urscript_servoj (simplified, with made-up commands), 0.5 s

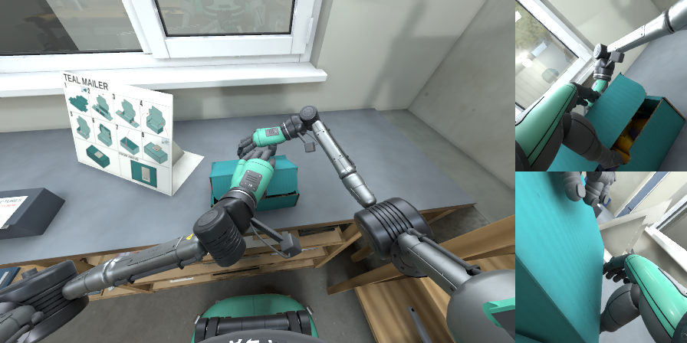R joints 52 12 -25 66 81 -84 -74, 569 -24 826, 1 35 -94, -6 94 35, 80, tips 15 -1 124, 21 94 125, 4 94 125, -12 95 122, -28 94 107. L joints 38 30 -67 137 -19 -76 50, 421 -38 904, 55 -11 -83, -74 40 -54, 96, tips 15 8 123, 21 -104 125, 4 -106 125, -13 -107 122, -28 -105 102. Torso joints 212. Base. Head -4 40. Camera 154 -5 1256, 64 -5 -76, -6 -100 1
right: servoj([0.9028, 0.2160, -0.4291, 1.1504, 1.4060, -1.4629, -1.2928])
right: rq_move(43)
right: set_thumb([0.015, -0.001, 0.124])
right: set_index([0.021, 0.094, 0.125])
right: set_middle([0.004, 0.094, 0.125])
right: set_ring([-0.012, 0.095, 0.122])
right: set_little([-0.028, 0.094, 0.107])
left: servoj([0.6597, 0.5266, -1.1659, 2.3897, -0.3292, -1.3292, 0.8663])
left: rq_move(0)
left: set_thumb([0.015, 0.008, 0.123])
left: set_index([0.021, -0.104, 0.125])
left: set_middle([0.004, -0.106, 0.125])
left: set_ring([-0.013, -0.107, 0.122])
left: set_little([-0.028, -0.105, 0.102])
set_torso([0.212])
set_base([0.000, 0.000, 0.0000])
set_head([-0.0613, 0.7066])

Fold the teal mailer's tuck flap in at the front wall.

right: servoj([0.9020, 0.2164, -0.4288, 1.1514, 1.4058, -1.4620, -1.2925])
right: set_thumb([0.016, 0.000, 0.125])
right: set_little([-0.028, 0.095, 0.107])
left: servoj([0.7520, 0.4562, -1.1239, 2.4239, -0.0945, -1.4725, 0.6898])
left: set_thumb([0.015, 0.012, 0.123])
left: set_index([0.021, -0.106, 0.124])
left: set_little([-0.028, -0.104, 0.103])
